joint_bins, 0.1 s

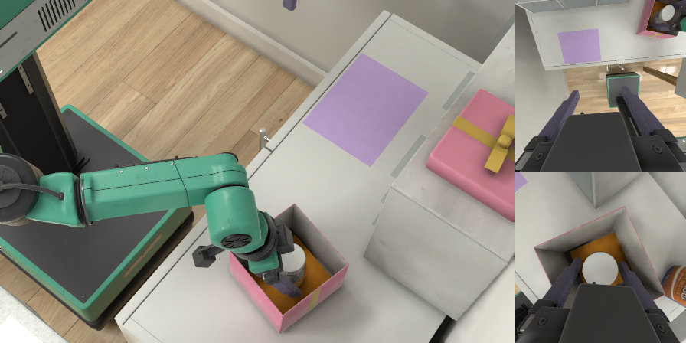R joints 73 11 -76 60 69 -68 1, 631 -7 55, 27 27 -93, 71 -70 0, 71. L joints -26 139 48 89 133 -99 34, 453 257 351, 0 0 -100, 0 -100 0, 80. Torso joints 681. Camera 824 -370 1150, -27 38 -89, 80 61 1

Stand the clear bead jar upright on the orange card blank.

130 130 130 133 129 124 130 226 128 128 128 128 128 128 128 255 128
